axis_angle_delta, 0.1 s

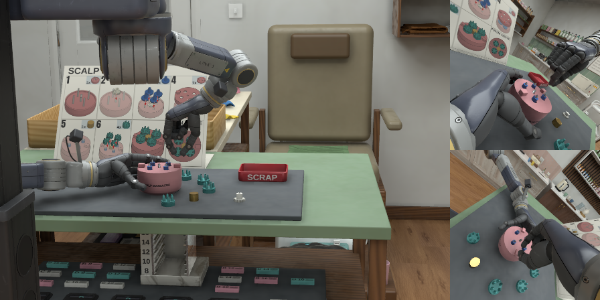R 538 -197 111, -1 15 -99, -2 99 15, 0, tips 16 36 122, 17 57 123, 7 43 71, -10 40 63, -21 39 57. L 539 -138 51, -12 -96 -26, -97 17 -18, 96, tips 15 21 118, 21 -115 119, 4 -115 120, -12 -116 116, -28 -111 97. Base. Camera -1136 -505 485, 97 12 -22, 12 -99 -1

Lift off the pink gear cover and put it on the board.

right position: 0.5 0.2 -0.7; rotation: 0.62 -0.02 0.78 2.4; gripper: 1.3; thumb: -0.1 -0.8 0.2; index: -0.2 1.0 0.2; middle: -0.1 0.0 0.3; ring: 0.0 0.0 0.3; little: 0.0 0.0 0.2
left position: 0.0 -0.1 0.0; thumb: 0.0 0.0 0.0; index: 0.0 0.0 0.0; middle: 0.0 0.0 0.0; ring: 0.0 0.0 0.0; little: 0.0 -0.1 -0.1
base: 0.0 0.0 0.0
